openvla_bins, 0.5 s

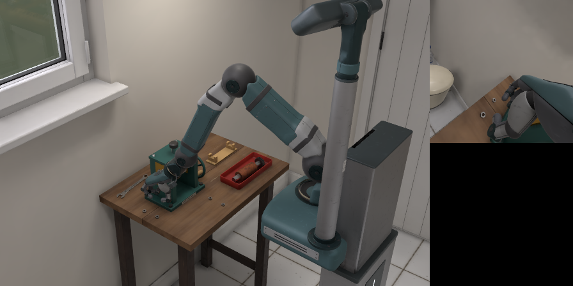R -204 204 1957, 0 86 52, -91 -22 36, 20, tips 17 22 107, 17 70 108, 6 43 74. Base. Camera 1266, 0 -85 -52

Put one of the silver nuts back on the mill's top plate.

128 166 151 128 128 128 36 128 129 128 128 125 128 128 128 128 128 128 128
